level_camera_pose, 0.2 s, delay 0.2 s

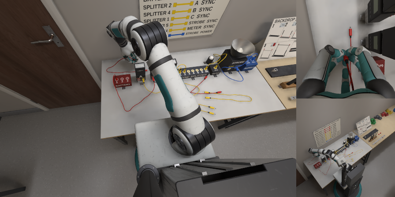R -98 680 652, 37 93 -1, -72 27 -64, 7, tips 0 -12 142, 10 -4 142, 7 8 142, -7 9 142, -11 -4 142. Base. Camera 1539, 0 90 44, 100 0 0
R475670413537593499428527436007t500500500i500500500m500500500r500500500l500500500 B500500500

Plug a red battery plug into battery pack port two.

R463667405514598489456496411016t500521484i471511474m480476474r519476474l531509472
